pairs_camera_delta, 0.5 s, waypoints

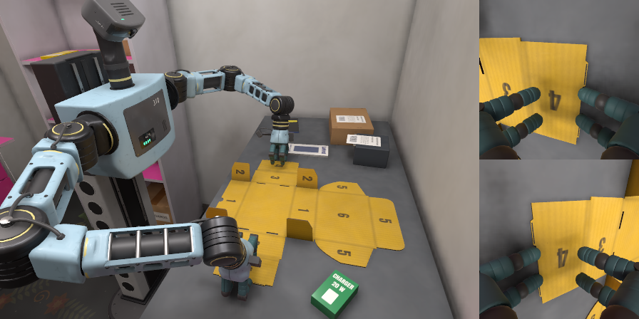R 11 257 661, 20 53 82, 22 -84 49, 39, tips 19 -28 112, 19 28 112, -19 28 112, -19 -28 112. L 147 18 1062, -2 97 23, 29 -21 93, 40, tips 19 28 112, 19 -28 112, -19 -28 112, -19 28 112. Base. Camera 1342, -7 -86 -50

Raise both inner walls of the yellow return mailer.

R: position x=+1 y=-23 z=-5 rotation rx=+0.3 ry=+0.0 rz=-0.1 grip=+1 thumb thumb_x=+0 thumb_y=-1 thumb_z=+0 index index_x=+0 index_y=+0 index_z=+0 middle middle_x=+0 middle_y=+0 middle_z=+0 ring ring_x=+0 ring_y=+0 ring_z=+1 | L: position x=-3 y=-17 z=-18 rotation rx=-1.9 ry=-0.1 rz=+0.4 thumb thumb_x=+0 thumb_y=+0 thumb_z=+0 index index_x=+0 index_y=-1 index_z=+0 middle middle_x=+0 middle_y=-1 middle_z=+0 ring ring_x=+0 ring_y=+0 ring_z=+0 | base forward=+0 left=+0 turn_left=+0.0
